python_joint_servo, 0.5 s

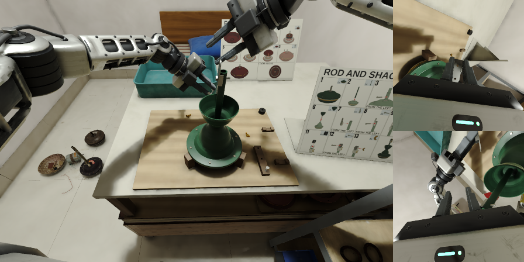R joints 97 29 -83 85 -66 57 84, 522 23 345, 16 72 -68, -45 -56 -69, 34. L joints 89 24 -105 58 -37 49 25, 606 38 180, 14 -73 -67, 19 -65 74, 20. Torso joints 463. Base. Head 8 49. Camera 117 11 513, 65 10 -75, 15 -99 0
right.servo_j([1.696, 0.513, -1.456, 1.486, -1.157, 0.991, 1.459])
right.gripper.move(0.034)
left.servo_j([1.551, 0.415, -1.836, 1.004, -0.652, 0.849, 0.445])
left.gripper.move(0.020)
torso.move(0.463)
base.move(0.000, 0.000, 0.000)
head.move(0.146, 0.851)

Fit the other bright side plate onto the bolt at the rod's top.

right.servo_j([1.525, 0.509, -1.356, 1.362, -0.966, 0.933, 1.423])
left.servo_j([1.582, 0.549, -1.830, 1.148, -0.485, 0.789, 0.672])
left.gripper.move(0.000)
head.move(0.144, 0.850)
